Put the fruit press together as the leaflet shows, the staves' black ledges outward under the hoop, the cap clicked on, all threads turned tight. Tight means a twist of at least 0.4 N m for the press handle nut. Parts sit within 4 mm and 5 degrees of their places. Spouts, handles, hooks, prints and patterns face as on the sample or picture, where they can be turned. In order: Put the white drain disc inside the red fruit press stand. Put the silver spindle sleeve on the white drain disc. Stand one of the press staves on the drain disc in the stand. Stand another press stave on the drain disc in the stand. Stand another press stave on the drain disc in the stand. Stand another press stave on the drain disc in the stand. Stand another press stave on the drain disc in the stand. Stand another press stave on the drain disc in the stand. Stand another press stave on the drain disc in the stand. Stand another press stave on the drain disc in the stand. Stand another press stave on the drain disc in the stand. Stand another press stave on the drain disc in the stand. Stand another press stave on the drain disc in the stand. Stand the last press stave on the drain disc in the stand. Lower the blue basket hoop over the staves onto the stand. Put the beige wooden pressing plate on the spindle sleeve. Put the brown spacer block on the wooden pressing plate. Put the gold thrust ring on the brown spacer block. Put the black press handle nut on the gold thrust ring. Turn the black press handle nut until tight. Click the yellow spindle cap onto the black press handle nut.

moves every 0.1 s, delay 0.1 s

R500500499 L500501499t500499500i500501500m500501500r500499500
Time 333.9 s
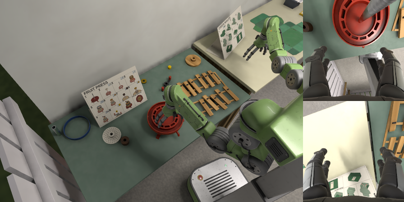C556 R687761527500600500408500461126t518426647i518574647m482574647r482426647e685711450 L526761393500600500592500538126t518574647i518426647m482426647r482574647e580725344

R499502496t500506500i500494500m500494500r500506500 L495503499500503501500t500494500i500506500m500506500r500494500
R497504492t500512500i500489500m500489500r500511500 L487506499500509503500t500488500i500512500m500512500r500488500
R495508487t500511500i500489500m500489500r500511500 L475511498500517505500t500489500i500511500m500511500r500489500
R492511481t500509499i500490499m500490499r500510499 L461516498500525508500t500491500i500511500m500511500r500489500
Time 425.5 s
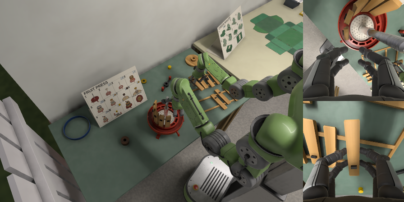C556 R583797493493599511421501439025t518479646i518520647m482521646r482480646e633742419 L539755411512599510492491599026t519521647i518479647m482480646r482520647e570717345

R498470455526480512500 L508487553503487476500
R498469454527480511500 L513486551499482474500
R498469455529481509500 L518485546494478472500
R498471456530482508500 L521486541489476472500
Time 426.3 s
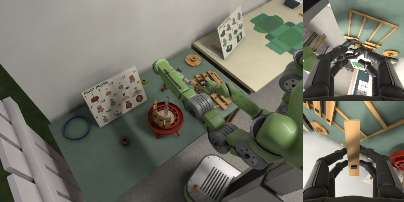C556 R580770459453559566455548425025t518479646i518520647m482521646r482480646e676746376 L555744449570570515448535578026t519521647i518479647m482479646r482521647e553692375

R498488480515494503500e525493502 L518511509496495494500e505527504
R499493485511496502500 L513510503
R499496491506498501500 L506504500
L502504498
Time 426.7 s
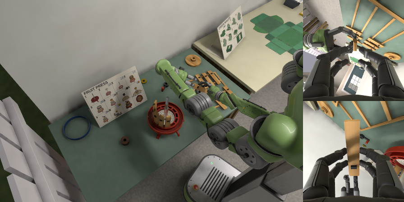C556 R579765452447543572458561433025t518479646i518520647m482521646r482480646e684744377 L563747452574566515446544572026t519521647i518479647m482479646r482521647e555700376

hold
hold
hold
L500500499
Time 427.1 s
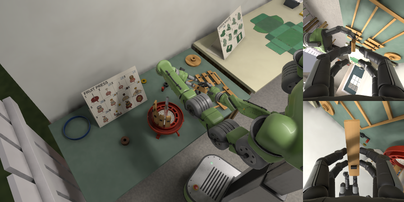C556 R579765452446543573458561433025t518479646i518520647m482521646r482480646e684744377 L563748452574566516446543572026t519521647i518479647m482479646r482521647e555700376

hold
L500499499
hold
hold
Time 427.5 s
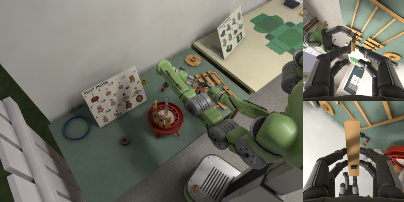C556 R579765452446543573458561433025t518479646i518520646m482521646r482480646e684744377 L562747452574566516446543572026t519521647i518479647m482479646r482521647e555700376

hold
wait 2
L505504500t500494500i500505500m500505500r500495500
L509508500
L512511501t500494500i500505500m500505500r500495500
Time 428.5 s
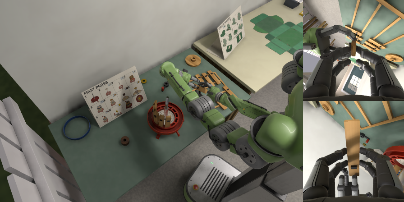C556 R579765452446543573458561433025t518479646i518520647m482521646r482480646e684744377 L569752454574566516446543572010t519512647i518486647m482487647r482513647e558705375

Li500500499m500505500r500494500
Lm500505500r500494500
Lm500505500
Lt500492497i500511496m500508496r500491495
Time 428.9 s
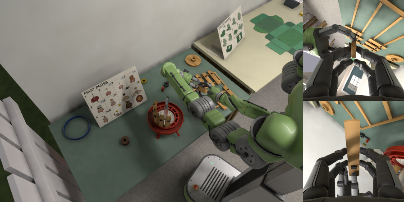C556 R579765452446543573458561433025t518479646i518520647m482521646r482480646e684744377 L569753454574566516446543572009t519512646i518487646m482493647r482506647e559705375

Lt500485494i500520492m500517490r500482490
Lt500481491i500526487m500524485r500476485
Lm500523486
Lr500477486
hold
Rt500510496i500485495m500486495r500515495
Rt500503499i500495499m500495499r500505499
R499500499t500499500i500501500m500501500r500499500 L499500498
Rt500499500i500501500m500501500r500499500
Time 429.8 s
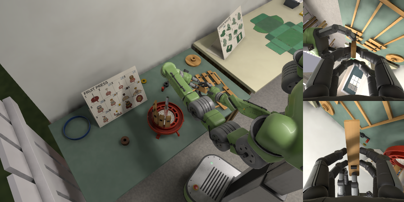C556 R579765452446543573458561433027t518478646i518521647m482522646r482479647e684744378 L569753454574566516446543572006t519511646i518489646m482495645r482505646e559705375

Rt500498500i500502500m500501500r500498500
Rt500498500i500502500m500502500r500498500
R502500497t500497500i500503500m500503500r500497500 L499500499
R506497492t500498500 L493499501501500501500
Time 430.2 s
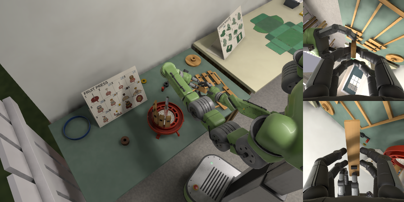C556 R579764452446543573458561433033t518475647i518524647m482525647r482476647e684744378 L569753454574566516446543572006t519511646i518489646m482495645r482505646e558705375

R510496488499500500500m500501500 L486499501502502504500
R513504492492504499500r500499500 L482501493506507512500
R515516500483509497500r500499500 L481504482509511521500
R517527508476513496500i500501500 L481504471507512527500
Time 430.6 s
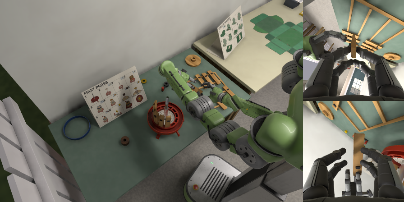C556 R584767449452553570455553428035t518474647i518525647m482526647r482475647e686743377 L561754451563576516446528580006t519511646i518489646m482495645r482505646e559707373

R520535514471516495500 L483502463503510530500
R528536516470518494500m500501500 L484499456499505531500
R536534515470518493500 L485496451495501530500
R542532514470518492500t500499500 L485495448493498526500
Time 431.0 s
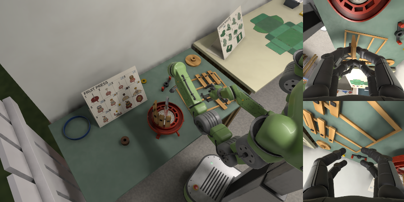C556 R599784456475586545437520425036t518474647i518526647m482526647r482474647e671746374 L551753430520597512446501584006t519511646i518489646m482495645r482505646e569716358

R544531513471519491500e477505508 L485496447493496522500e522499464
R542527511473519490500e466507526 L484499449493496515500e516490465
R538523510475518489500e470507534 L483502453493496508500e510487470
R531520509479515489500e477504533 L484506461494497503500e504491479
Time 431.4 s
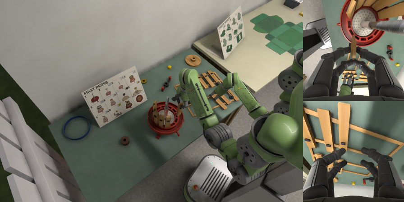C556 R617795459493599512420502440037t518473647i518526647m482526647r482474647e657749383 L543753409500600504441497581006t519511646i518489646m482495645r482505646e576716343

R523518507485512491500e484499527 L486507471495498501500
R514518503491507494500 L489510484
R506515500 L492509497498499500500
R502509499500501498500 L497506501
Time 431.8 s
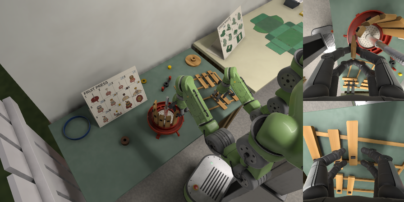C556 R622801461500600501415501447037t518473647i518526647m482526647r482474647e653749390 L539756404500600500440500580006t519511646i518489646m482495645r482505646e576716340

R501504499
hold
hold
hold
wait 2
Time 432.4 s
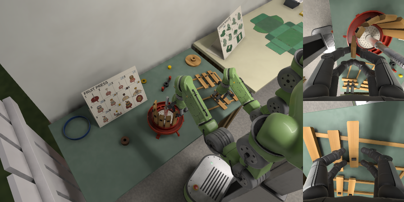C556 R622802461501600501415502447037t518473647i518526647m482526647r482474647e653749390 L539756404500600500440500580006t519511646i518489646m482495645r482505646e576716340

L500502499
hold
hold
hold
R501506499 L499503502
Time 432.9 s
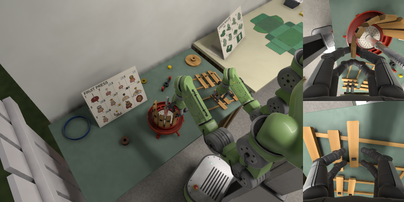C556 R622802461501600501415502447037t518473647i518526647m482526647r482474647e653749390 L539757404500600500440500580006t519511646i518489646m482495645r482505646e576716340

R501512499 L497505504501501500500
R500516499 L498507503
R500516500 L500508501
R500515499 L501508499
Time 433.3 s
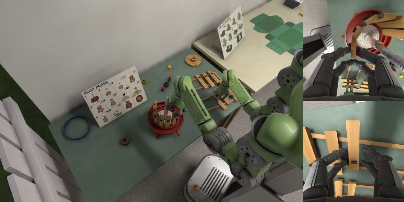C556 R622809461502600501415502447037t518473647i518526647m482526647r482474647e654749390 L538759406500600500441500580006t519511646i518489646m482495645r482505646e575718341

R500511499 L500508499
R501506499 L500509498
L500508499
R500501499
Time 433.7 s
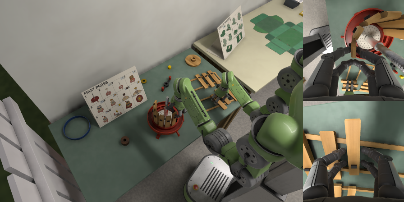C556 R622811460501600501415502447037t518473647i518526647m482526647r482474647e654749390 L538763406500600500441500580006t519511646i518489646m482495645r482505646e575720341

L501502499
hold
hold
Rt500503500i500496500m500497500r500503500 L500506499t500486494i500519492m500517491r500482491
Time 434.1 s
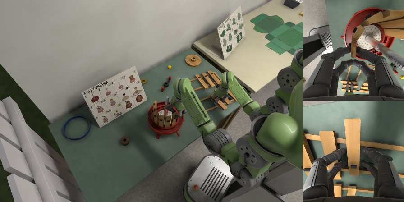C556 R622811460501600501415502447037t518474647i518526647m482526647r482474647e654749390 L538763406500600500441500580006t519511646i518489646m482495645r482505646e575720340

Rt500505500i500494500m500495500r500505500 L500511499t500495498i500507497m500506497r500494497
Rt500505500i500494500m500495500r500505500 L500510499t500501500i500499500m500499500r500501500
Rt500505500i500494500m500495500r500506500 L500506499t500501500m500499500r500501500
Rt501500500i500499499m500498500r500501500 Lt500502500i500499500m500499500r500501500
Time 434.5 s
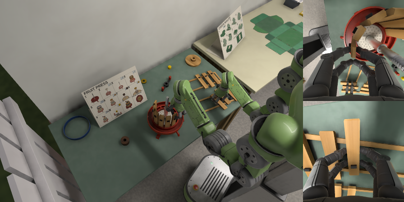C556 R622811460501600501415502447028t518478647i518522648m482522647r482478647e654749390 L538766406500600500441500580010t519513647i518486646m482492646r482507646e575722340

Rt500505498i500491496m500492497r500508497 L501500499t500502500i500498500m500498500r500502500
Rt500510496i500483493m500485494r500515494 L501495499t500506500i500494500m500493500r500507500
R500500499t500515495i500478492m500480493r500521492 L501488499t500508500i500491500m500488500r500513500
R500493499i500480493m500481493 L504479501499500498500t500505499i500494500
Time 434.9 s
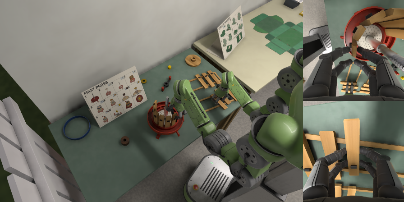C556 R622811460501600501415502447025t519479646i518520646m482521646r482479646e654749390 L538763406500600500441500580021t519518647i518482646m482486646r482513646e575720340

R499483499500499501500 L510475506499500494500t500502500m500493501
R495473497504495503500 L522485515498499487500
R488465495510491506500 L533500524497498481500r500502500
R479466491517485509500 L535507531498494477500m500499500
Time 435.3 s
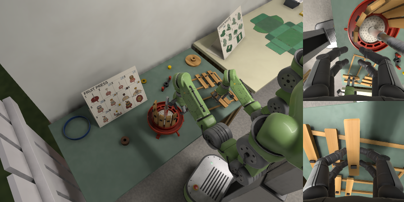C556 R619799460497600508419502442025t519479646i518520646m482521646r482480646e655749386 L548757412518598497441513579026t519521647i518479646m482480647r482520646e573711347

R472469489522480511500 L531507536499490476500
R469470487526479511500 L524503541501485476500
R468470487528480510500 L518499544502483476500
R467471488530480508500e521493485 L511492544504487476500e476492529
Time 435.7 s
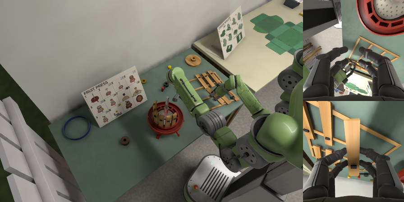C556 R604784456474586543441521422025t519479646i518520646m482521646r482480646e667746372 L561758432555584504436539566026t519521647i518479646m482479647r482521646e565704360

R468472488531481507500e540491489 L505483543507493477500e475493529
R469473488531483506500e526491494 L500478538511499480500e476491526
R471474488529486505500e534489509 L498477531513503484500e479487522
R475478489526489503500e525493515 L504488522510503489500
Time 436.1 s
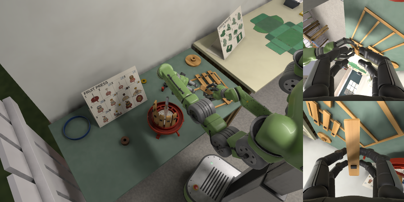C556 R590771452457560567457552426025t519479646i518520646m482521646r482480646e683743371 L562748448576564513448547572026t519521647i518479646m482479647r482521646e555701373

R479482491522491502500e515497516 L512498516507501494500
R486489494515494502500 L514507508504500497500
R491492495510496501500 L510506503
R495496496506498500500 L505504500
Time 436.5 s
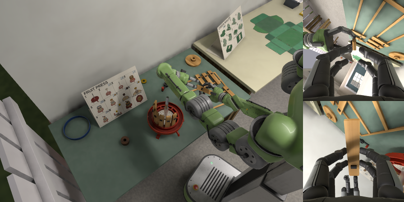C556 R585766451451546574461565434025t519479646i518520646m482521646r482480646e688742377 L567749451578560515451546574026t519521647i518479646m482479647r482521646e556702375

hold
hold
hold
L504504500t500495500i500504500m500505500r500496500
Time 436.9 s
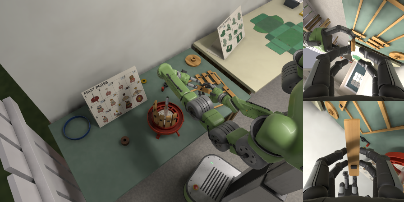C556 R584766451450544575462566435025t519479646i518520646m482521646r482480646e688742377 L567750451578560516450545574026t519520647i518479646m482479647r482521646e556702375

R501501499 L509507500
L513510501500499500500t500495500i500504500m500505500r500496500
L514510502500498500500t500495500i500504500m500505500r500496500
L512509501t500495500i500504500m500505500r500496500
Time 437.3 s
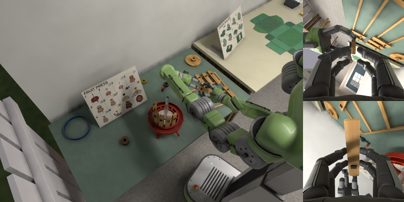C556 R584766451450544575462566435025t519479646i518520646m482521646r482480646e688742377 L573754452578560517449546573014t519513647i518484646m482486647r482516646e559706374

L508506501500499500500t500495500i500504500m500505500r500496500
L504504500t500499500i500504500m500505500r500496500
L502502499t500501499i500504500m500505500r500496500
Li500499500m500505500r500496500
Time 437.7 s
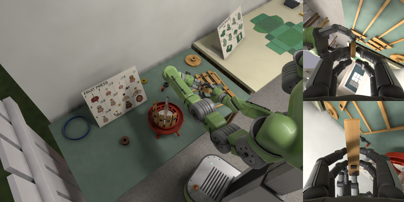C556 R584766451450544575462566435025t519479646i518520646m482521646r482480646e688742377 L574755453578560517449546573010t519513647i518487647m482491647r482511646e560707374

Li500499500m500505500r500496501
Lr500496500
Lr500495500
Lt500497499i500506498m500506497r500494497
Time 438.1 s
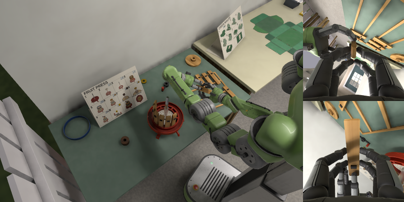C556 R584766451450544575462566435025t519479646i518520646m482521646r482480646e688742377 L574755453578560517449546573011t519513646i518487646m482494647r482507647e560707374

Lt500490496i500516494m500516492r500485493
Lt500484492i500524488m500524485r500477486
Lt500483492i500524488m500525485r500476486
Rt500510496i501485495m501486495r501515494 Lt500483492m500525485r500476486
Rt500504499i500495499m500495499r500505499 L499500499
R500500498t500499500i500501500m500501500r500499500
Rt500499500i500501500m500501500r500499500
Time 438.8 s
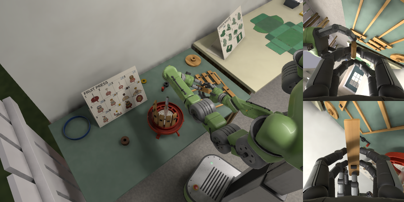C556 R584765451450544575462566435027t519478647i518522647m482522646r482479647e688742377 L574755453578560517449546573006t519511646i518489646m482496646r482506646e560707374

Rt500498500i500501500m500501500r500498500
R500501499t500498500i500502500m500502500r500498500
R501500498t500497500i500503500m500503500r500497500 L499500499
R505497492t500498500 L493499501
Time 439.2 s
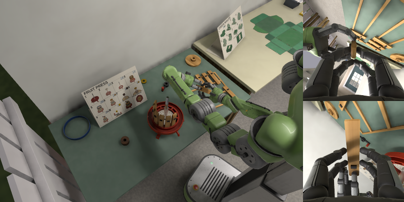C556 R584765451450544575462566435032t519476647i518524647m482524646r482476647e688742377 L574755453578560517449546573006t519511646i518489646m482496646r482506646e560707374

R509495488498501501500m500501500 L486498502501500502500
R508506499489508505500 L475497500503502510500
R504521516479515508500r500499500 L466496495506503518500
R498530534473519506500i500501500 L464496487505503524500
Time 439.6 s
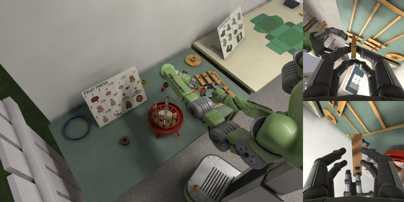C556 R587771453457556571447548430035t519475647i518525647m482525646r482474647e686743376 L561753452566572519444531577006t519511646i518489646m482496646r482506646e557705374

R495532546470521503500t500499500m500501500 L467498478500501528500
R496531553469520499500 L476499470494498528500
R500528556468519495500 L486500464489494526500
R506526557468519493500 L493501459486489525500
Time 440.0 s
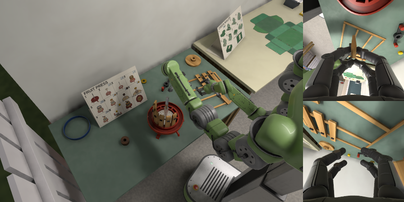C556 R587785477477585547427517434037t519474647i518526647m482526646r482474647e656749387 L550753439531594514431513571006t519511646i518489646m482496646r482506646e564710364

R512524556469519492500 L497502455485486524500
R519522553471518492500 L497502453487483519500
R523521549474517492500 L496501454491482514500
R521521540479514493500 L495503461494484509500
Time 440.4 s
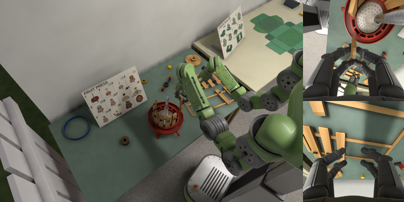C556 R595794496493599515414501450037t519474647i518526647m482526646r482474647e637742420 L548753422505600504415502552006t519511646i518489646m482496646r482506646e574714351

R516519529485510494500 L493505470496487506500
R510518516492505496500 L492508483497491503500
R504515505497502498500 L493509494
R501510499 L496507498
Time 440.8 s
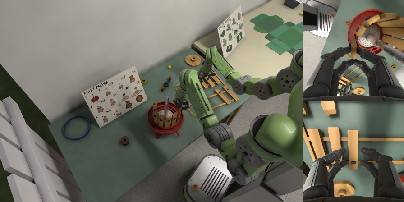C556 R600801504499600499409499458037t519474647i518526647m482526646r482474647e633734435 L544756414499600501408499540006t519511646i518489646m482496646r482506646e576716346

R500503499
hold
hold
L500501499
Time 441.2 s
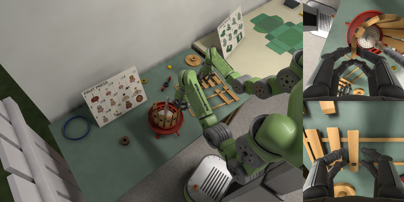C556 R600802504499600500409499458037t519474647i518526647m482526646r482474647e633734434 L544757414499600500409499540006t519511646i518489646m482496646r482506646e576716346

hold
R499501499
hold
hold
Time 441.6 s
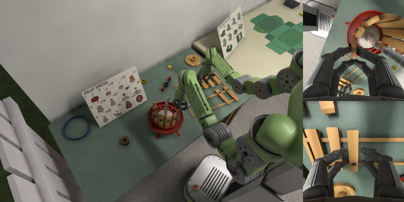C556 R600802504500600500409499458037t519474647i518526647m482526646r482474647e633734434 L544757414499600500409499540006t519511646i518489646m482496646r482506646e576716346

hold
R500505499 L498503500
R500511499 L495505501
R499515499 L496507501500499499500
R499516499 L498508500
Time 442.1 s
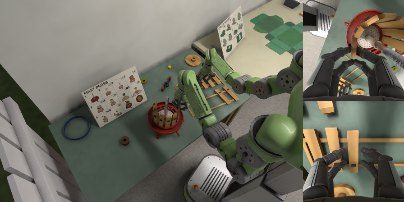C556 R600805504499600500409499458037t519474647i518526647m482526646r482474647e632734435 L542758415500600500408500540006t519511646i518489646m482496646r482506646e575717347

R500515498 L500508499
R500510499 L501508498
R500506499 L501508498
R500502499 L500508499
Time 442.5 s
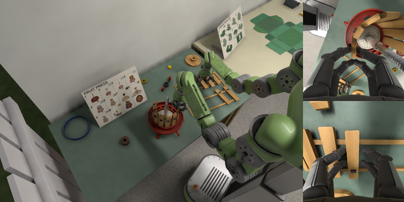C556 R600811504500600499409499458037t519474647i518526647m482526646r482474647e632734436 L542762415500600500408500540006t519511646i518489646m482496646r482506646e575719347

hold
L500502498
hold
hold
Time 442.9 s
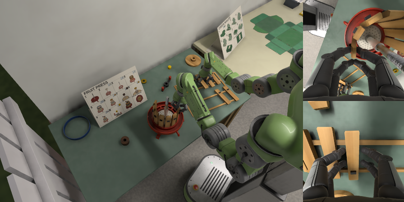C556 R600811504499600500409499458037t519474647i518526647m482526646r482474647e632734436 L542763415500600500408500540006t519511646i518489646m482496646r482506646e575720347

hold
L500501499
Rt500505500i500494500m500495500r500505500 L500504499t500491497i500512495m500513494r500487494
L500509499t500499500i500501500m500501500r500499500
Rt500505500i500494500r500505500 L500510499t500501500i500499500m500499500r500501500
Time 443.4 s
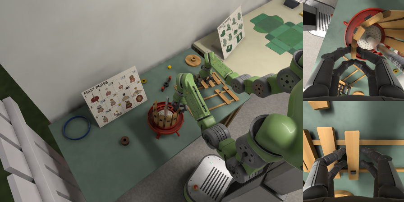C556 R600811504499600500409499458029t519477647i518523647m482523646r482477647e632734436 L542764415500600500408500540008t519512646i518488646m482495646r482507646e575720347

Rt500505500i500497500m500495500r500506500 L500508498t500501499i500499499m500499499r500501499
Rt500501499i500497499m500499499r500502499 L500504498t500502499i500499499m500499499r500502499
Rt500506498i500489496m500491497r500509497 Lt500502500i500498500m500498500r500502500
Rt500511496i500481493m500483494r500516494 L501496499t500509500i500491500m500488500r500511500
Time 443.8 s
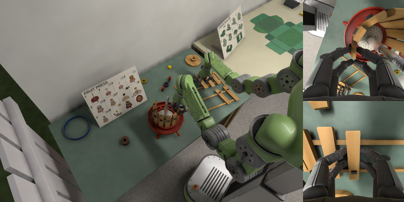C556 R600811504499600500409499458026t519479647i518521647m482521646r482479647e632734436 L542766415500600500408500540013t519515646i518486646m482493646r482510646e575721346

Rt500515495i500478492m500480493r500520492 L501487499t500508501i500493501m500486501r500511501
R500495499r500520492 L506480501503498498500t500504500
R500488499i500480492 L517477506508492493500
R502478497500494501500 L530483513512486487500t500499500r500502500
